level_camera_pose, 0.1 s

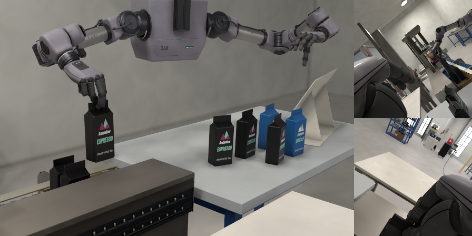R -218 299 1345, 25 97 -1, 75 -21 -63, 0, tips 15 40 124, 21 52 125, 5 52 124, -12 43 56, -28 41 51. L 485 201 1864, -39 82 -42, 57 57 59, 96, tips 15 12 123, 26 -106 124, 5 -106 125, -16 -106 122, -40 -102 103. Base. Camera 1354, 1 24 97, 100 -3 0
R446575586525597499575479437000t500500500i500500500m500500500r500500500l500500500 L621550716461582458557557559096t500500500i500500500m500500500r500500500l500500500 B500500500

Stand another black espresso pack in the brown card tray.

R446587587525597499576480438000t506534481i498478488m500485490 L621550716461582459557557559096m500501500r500499500
